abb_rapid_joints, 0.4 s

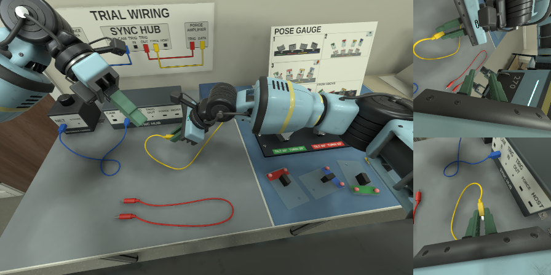R joints 105 26 -88 98 -101 45 -13, 534 45 61, 21 64 -74, 98 -15 14, 11. L joints 102 34 -55 94 -60 98 15, 454 99 220, -40 -57 -72, -62 -41 67, 32. Torso joints 410. Base. Head -8 50. Camera 188 -10 461, 63 -9 -77, -14 -99 0
T_ROB_R: MoveAbsJ [104.8,26.1,-88.4,98.1,-100.6,45.4,-12.5], vmax, fine, tool0;
T_ROB_R: g_MoveTo 10.8;
T_ROB_L: MoveAbsJ [101.8,34.4,-55.1,93.7,-59.7,97.6,14.9], vmax, fine, tool0;
T_ROB_L: g_MoveTo 31.8;
Set_torso [410.1];
Set_base [0.0,0.0,0.0];
Set_head [-7.8,50.4];

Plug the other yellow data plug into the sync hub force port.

T_ROB_R: MoveAbsJ [110.9,33.3,-88.3,119.2,-117.1,42.8,-14.3], vmax, fine, tool0;
T_ROB_R: g_MoveTo 0.0;
T_ROB_L: MoveAbsJ [92.7,38.6,-50.2,98.8,-58.8,88.8,6.2], vmax, fine, tool0;
Set_torso [409.0];
